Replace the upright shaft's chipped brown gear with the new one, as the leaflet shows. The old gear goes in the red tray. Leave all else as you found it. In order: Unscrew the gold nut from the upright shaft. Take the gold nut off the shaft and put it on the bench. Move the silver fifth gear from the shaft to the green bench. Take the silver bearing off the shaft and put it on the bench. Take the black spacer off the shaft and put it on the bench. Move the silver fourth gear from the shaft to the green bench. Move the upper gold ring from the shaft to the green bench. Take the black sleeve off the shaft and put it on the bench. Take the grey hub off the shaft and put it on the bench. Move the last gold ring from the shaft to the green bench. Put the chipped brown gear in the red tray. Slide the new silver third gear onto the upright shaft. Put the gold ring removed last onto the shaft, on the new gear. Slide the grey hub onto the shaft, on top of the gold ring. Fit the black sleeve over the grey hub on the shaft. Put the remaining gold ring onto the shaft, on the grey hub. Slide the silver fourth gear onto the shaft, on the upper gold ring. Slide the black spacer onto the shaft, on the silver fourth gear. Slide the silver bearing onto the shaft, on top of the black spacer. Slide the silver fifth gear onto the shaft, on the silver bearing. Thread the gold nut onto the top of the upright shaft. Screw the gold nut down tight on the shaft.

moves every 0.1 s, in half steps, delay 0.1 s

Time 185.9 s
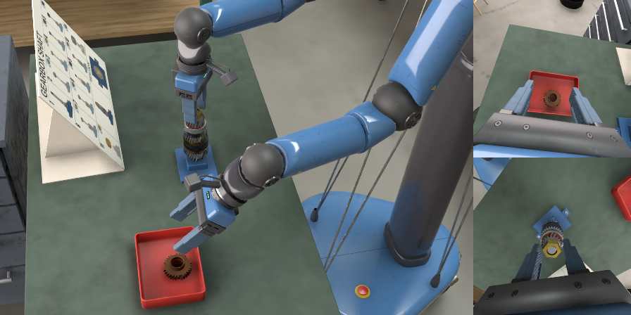C546 R476747521500600500486500401041e537691574 L471751441434574490484500599068e577710491

R500500500500394500500
R500500500500394500500
R500498500500396500500
R500498500500396500500
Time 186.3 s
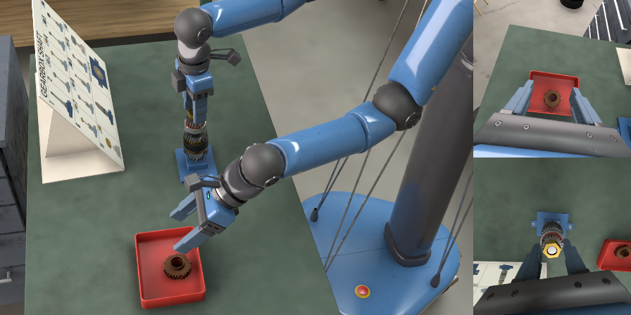C546 R476747522500600500562500422041e537691574 L471751441434574490484500599068e577710491

R500500500500396500500
R501500502500394500500
R501500502500394500500
R500500500501396502500
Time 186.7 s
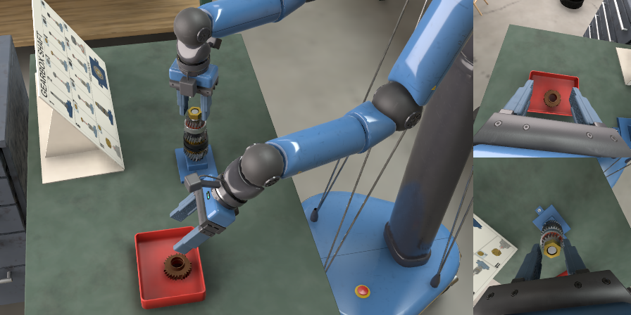C546 R476747522500600500600500491041e536691574 L471751441434574490484500599068e577710491

R500498500501396502500
R502498499500396500500
R502500499500394500500
R500500500500394500500
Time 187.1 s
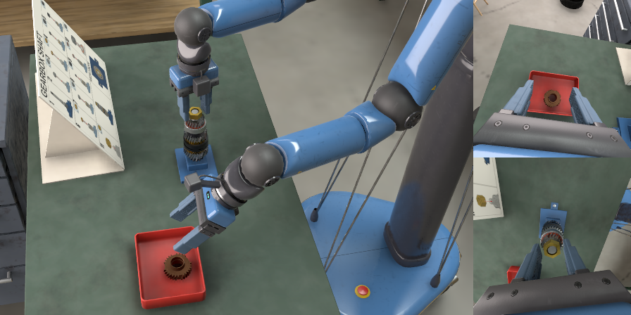C546 R476747522500600500576500565041e537691574 L471751441434574490484500599068e577710491

R500500500500396500500
R500498500500402500500
R501498502500440500500
R500500500500480500500
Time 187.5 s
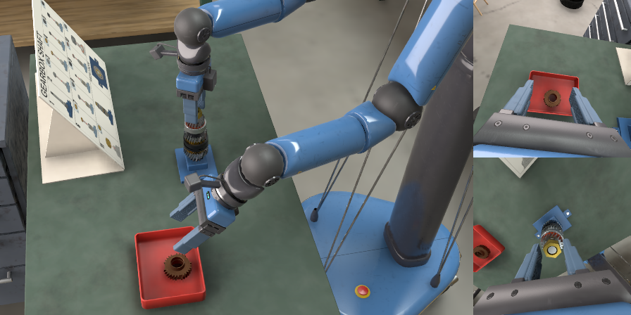C546 R476747522500600500512500599041e537691574 L471751441434574490484500599068e577710491

R500500500
R500498500500500500476
hold
hold
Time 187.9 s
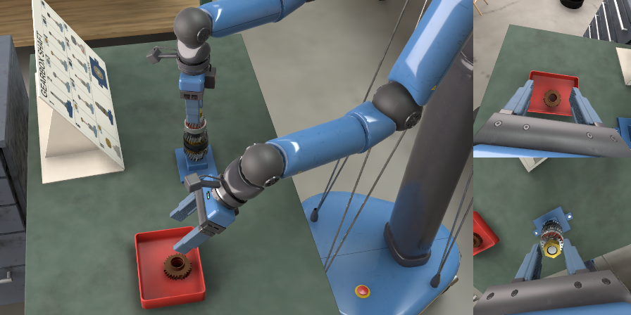C546 R476747522500600500508500600041e536691574 L471751441434574490484500599068e577710491

hold
hold
hold
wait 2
R502500499500546500500
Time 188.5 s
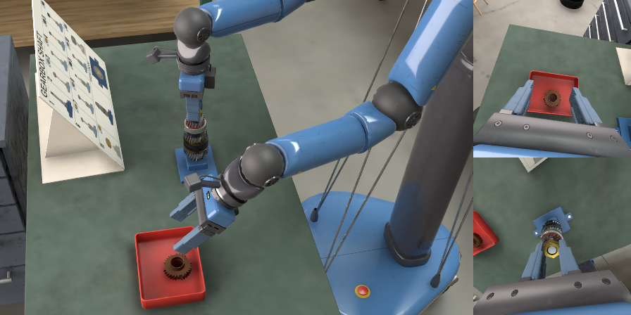C546 R476747522500600500508500600027e536691574 L471751441434574490484500599068e577710491

R502500499500590500500
R502500499500604500500
R500500500500604500500
R500500500500604500500
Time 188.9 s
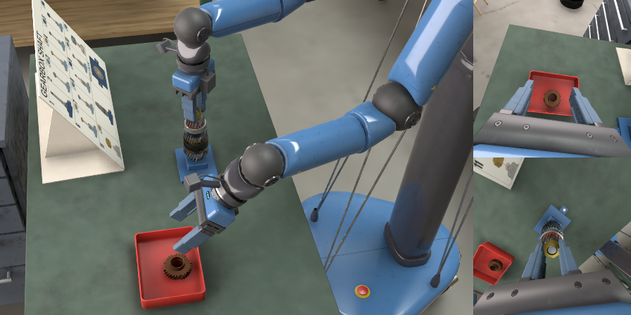C546 R476747522500600500566500575027e536691574 L471751441434574490484500599068e577710491

R500500500500606500500
R500500500500606500500
R502500499500606500500
R502500499500604500500
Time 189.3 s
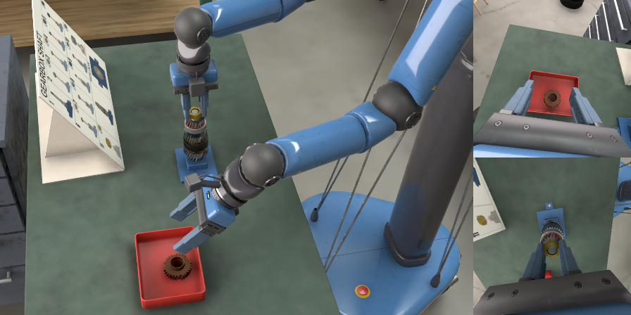C546 R476747522500600500600500504027e537691574 L472751441434574490484500599068e577710491

R502500499500604500500
R500500500500606500500
R500500500500606500500
R500500500500604500500
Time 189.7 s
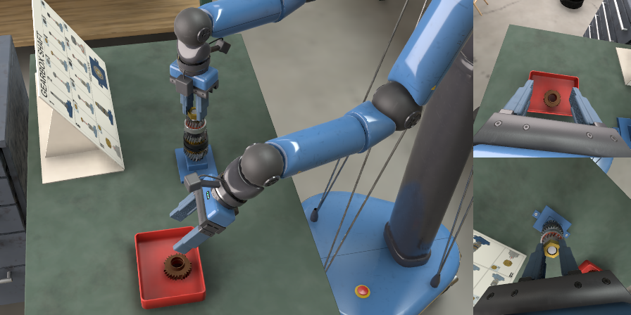C546 R476747522500600500572500431027e537691574 L471751441434574490484500599068e577710491

R500500500500606500500
R500500500500606500500
R500500500500604500500
R500500500500604500500
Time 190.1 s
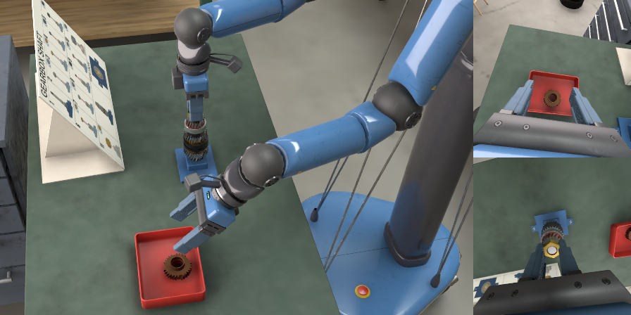C546 R476747522500600500500500400027e536691574 L472751441434574490484500599068e577710491

R500500500500606500500
R500500500500606500500
R500500500500604500500
R500500500500604500500
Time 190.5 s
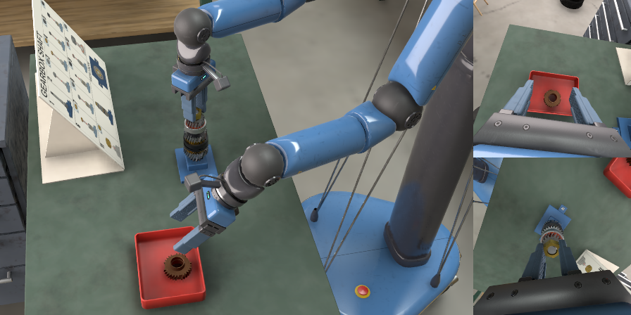C546 R476747522500600500428500431027e536691574 L472751441434574490484500599068e577710491

R500500500500606500500
R500500500500606500500
R500500500500604500500
R500500500500604500500
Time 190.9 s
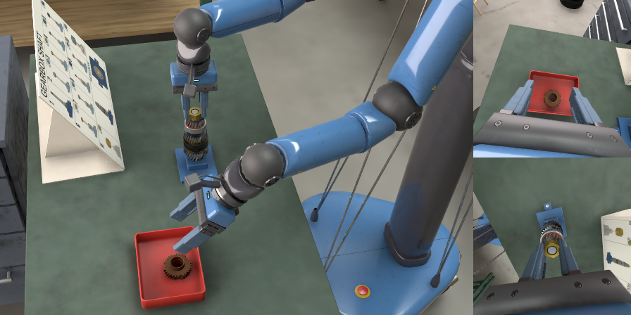C546 R476747522500600500400500494027e536691574 L472751441434574490484500599068e577710491

R500500500500598500514
R500500500500560500500
R500500500500522500500
hold
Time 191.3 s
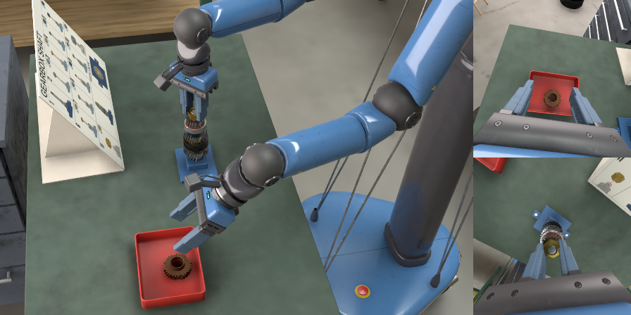C546 R476747522500600500418500557028e536691574 L472751441434574490484500599068e577710491

hold
hold
R503498501500492500500
R503498501500454500500
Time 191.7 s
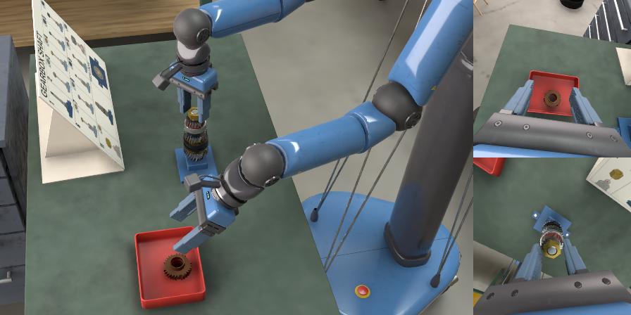C546 R476747522500600500418500557041e536691574 L471751441434574490484500599068e577710491

R500500500500414500500
R500500500500398500500
R500500500500396500500
R500500500500396500500
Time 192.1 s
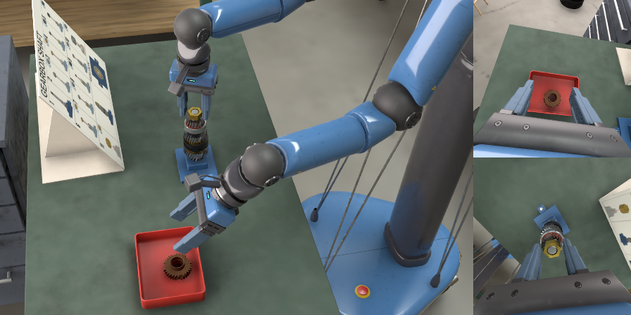C546 R476747522500600500400500498041e536691574 L471751441434574490484500599068e577710491

R500500500500396500500
R501498502500394500500
R503498501500394500500
R500500500500396500500
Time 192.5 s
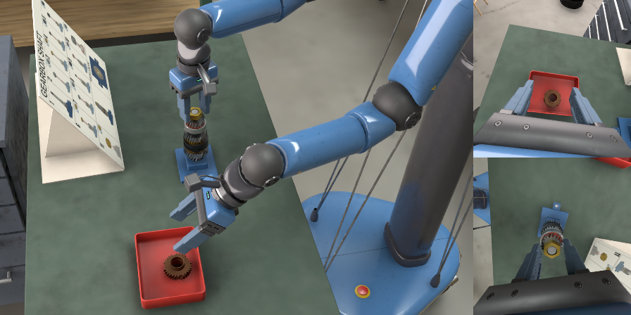C546 R476747522500600500433500426041e537691574 L471751441434574490484500599068e577710491

R500500500500396500500
R500500500500394500500
R500500500500394500500
R500500500500396500500
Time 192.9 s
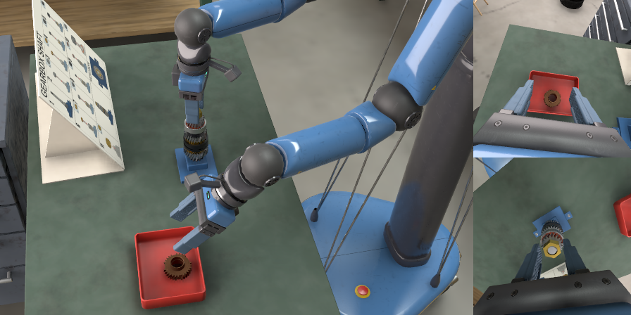C546 R476747522500600500507500400041e537691574 L471751441434574490484500599068e577710491

R501498502500396500500
R503498501500396500500
R502500499500396500500
R500500500500394500500
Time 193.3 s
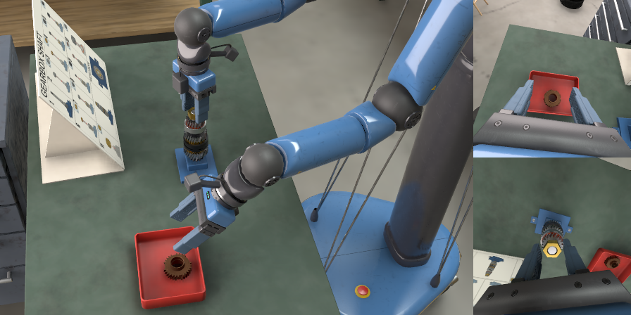C546 R476747522500600500576500435041e537691574 L471751441434574490484500599068e577710491

R500498500501394502500
R500498500501396502500
R500500500502396499500
R500500500502394499500
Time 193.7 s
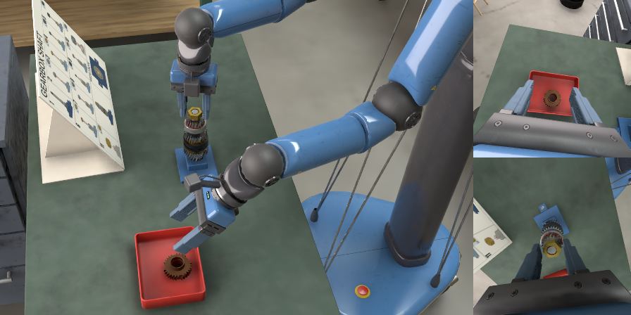C546 R476747522500600500599500510041e536691574 L471751441434574490484500599068e577710491

R501500502500394500500
R501500502500396500500
R500498500500396500500
R502498499500394500500
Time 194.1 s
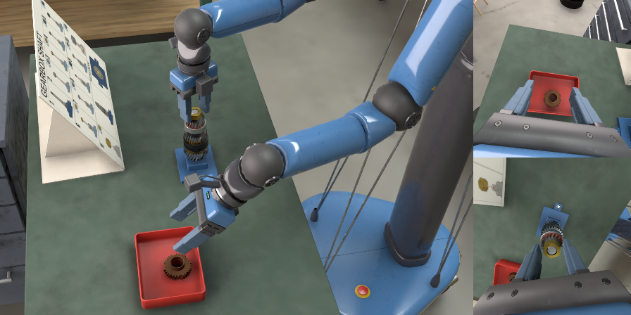C546 R476747522500600500562500579041e536691574 L471751441434574490484500599068e577710491

R502500499500402500500
R500500500500440500500
hold
hold
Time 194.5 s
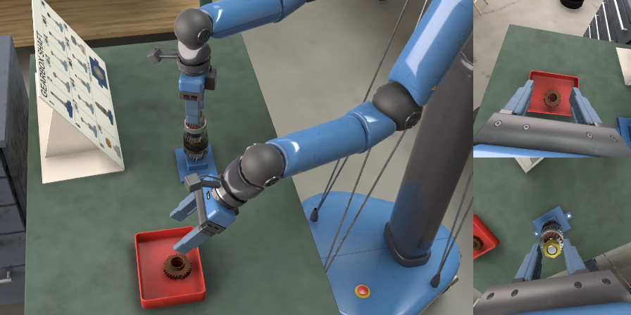C546 R476747522500600500509500600041e536691574 L471751441434574490484500599068e577710491

R500500500500500500476
hold
hold
hold
hold
